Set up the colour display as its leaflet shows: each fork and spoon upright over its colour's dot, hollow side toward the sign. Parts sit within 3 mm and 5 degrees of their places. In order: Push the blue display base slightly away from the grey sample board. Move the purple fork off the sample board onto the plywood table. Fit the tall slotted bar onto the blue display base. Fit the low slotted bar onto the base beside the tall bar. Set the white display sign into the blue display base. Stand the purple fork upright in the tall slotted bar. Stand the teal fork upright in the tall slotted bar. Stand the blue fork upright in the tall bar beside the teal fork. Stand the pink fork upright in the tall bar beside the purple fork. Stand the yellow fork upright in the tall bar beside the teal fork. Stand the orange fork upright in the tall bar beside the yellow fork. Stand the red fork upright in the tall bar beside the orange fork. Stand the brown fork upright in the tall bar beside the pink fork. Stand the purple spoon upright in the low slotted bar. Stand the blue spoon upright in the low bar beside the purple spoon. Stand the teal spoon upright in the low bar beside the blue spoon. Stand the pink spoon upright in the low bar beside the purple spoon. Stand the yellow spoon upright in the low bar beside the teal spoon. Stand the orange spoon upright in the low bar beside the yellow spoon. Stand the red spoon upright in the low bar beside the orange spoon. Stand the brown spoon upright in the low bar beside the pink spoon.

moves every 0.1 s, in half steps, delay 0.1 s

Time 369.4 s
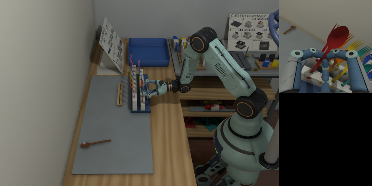C541 R505744541401512492491499600008t500485632i509505631m490506631e577652528

hold
R500504500
R500506500
R500500500
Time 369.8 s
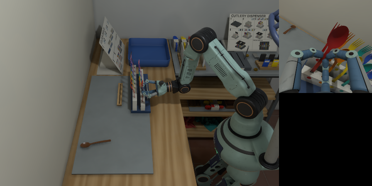C541 R505745541401511492491499600008t500485632i509505631m490506631e577653528

hold
hold
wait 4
R499498501
R500496500
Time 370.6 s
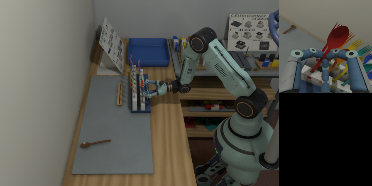C541 R505745541401512492492499600008t500485632i509505631m490506631e577653528

R503494500
R506496500
hold
R500502500
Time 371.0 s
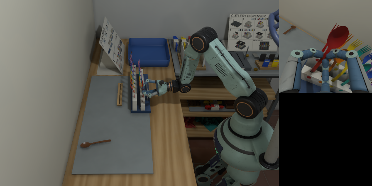C541 R506744541401512492492499600008t500485632i509505631m490506631e578652528

R500504500
R500506500
R500506500
R500506500
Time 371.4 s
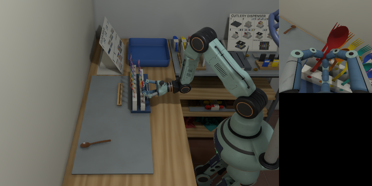C541 R506744541401512492492499600008t500485632i509505631m490506631e577653528

R500504500
R500504500i499496499m500496499
R499506501
R497508500500498497500
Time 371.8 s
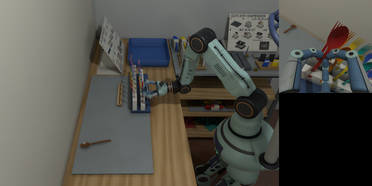C541 R506746541401512492491499600008t500485632i509505631m490506631e577654529

R497510500498496496500
R496510502498498496500
R496512502
R497512500500502497500
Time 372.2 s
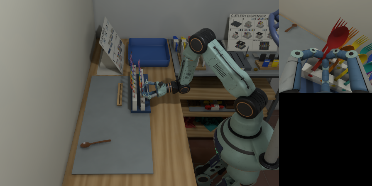C541 R505748542401514490490500599008t500486632i509505632m490506631e577655529

R500512500500502497500
R500510500500502497500
R499510499500502497500
R499512499500502497500
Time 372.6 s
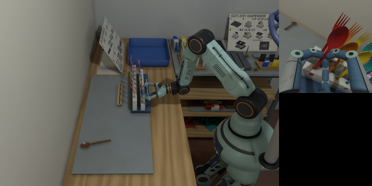C541 R505750542402516491491500600008t500486632i509505632m490506631e576656530

R497512500500502497500
R499510501
R500506500
R500504500
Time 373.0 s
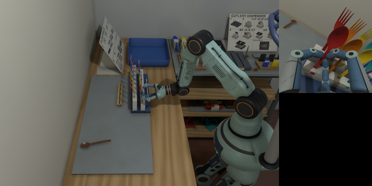C541 R504753542402517492492501600008t500486632i509505632m490506631e575657530

R500504500
R500504500
R500504500
hold
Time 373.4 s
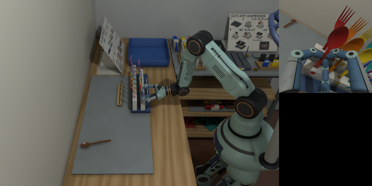C541 R504753542402517492492501600008t500486632i509505632m490506631e574658530

hold
R500500500
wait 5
Rt500504498i499497499m500498500
Rt500501500i500499500m500499500
Rt500498500i502501500m498501500
Rt500497500i503502500m497502500
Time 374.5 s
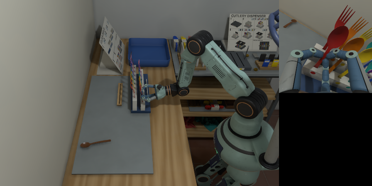C541 R504753542402517492492501600009t500485633i509506632m490506632e574658530

hold
Ri502501500m498501500
Ri503501500m498500500
Ri503501500m498500500
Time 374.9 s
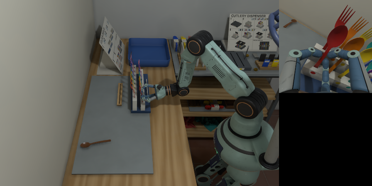C541 R504754542402517492492501600015t500482633i512507632m487508632e574658530

Rt500501500m498501501
Ri502501501
hold
hold
R511498500
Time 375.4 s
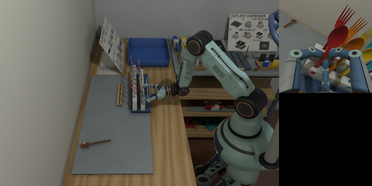C541 R504754542402517492492501600018t500483633i515509632m486508632e574658530

R525496496
R536492490
R540488483501500496500
R534484463505496491500
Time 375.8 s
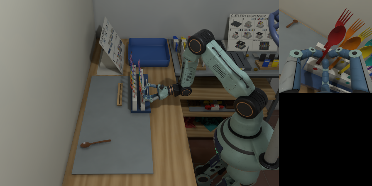C541 R509753541402517493493501600018t500483633i515509633m485509632e576656531

R521480440508490486500t500495500i504502500m495502500
R501482416513486477500
R484488403520486470500m496502500
R466500411524490468500i502501500
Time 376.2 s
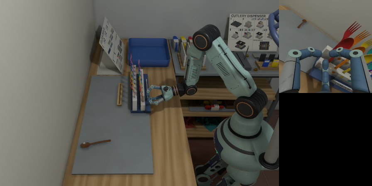C541 R514749528405529488487496599024t500480633i517510633m483510632e579646522

R448512427527494468500
R424524440528498464500
R405528447528500461500
R399528450526502461500
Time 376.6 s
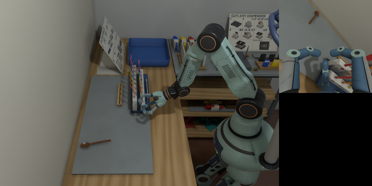C541 R502752512416554492479481596028t500478633i519511633m481511632e578636502

R401526451524504460500
R408524452520504458500
R413522452517504458500
R418520453516504460500
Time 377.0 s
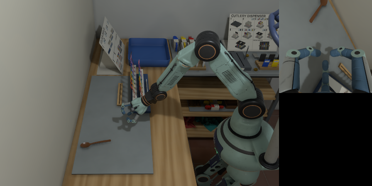C541 R484758503433574503474472592028t500478633i519511633m481511632e570640488

R419518452513504460500
R425516452506504464500
R431514454500506467500
R438510455492510473500
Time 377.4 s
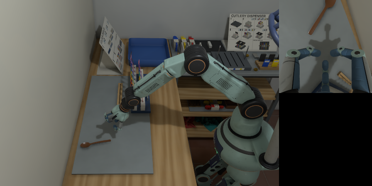C541 R465763491461591512467474591028t500478633i519511633m481511632e558653480

R443508455485512478500
R450510456480510484500
R460514460477510487500
R472520468480506492500
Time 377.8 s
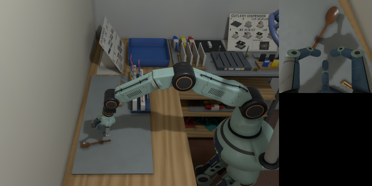C541 R453766481478598505470489595028t500478633i519511633m481511632e547672478

R481528477484502496500
R490532488490502499500
R496532496
R499520499
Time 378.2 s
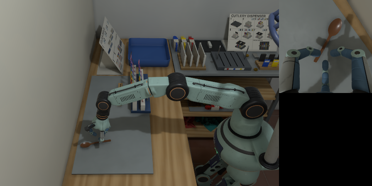C541 R449772475483598494473501596028t500478633i519511633m481511632e543686478

hold
hold
hold
hold
R500512500
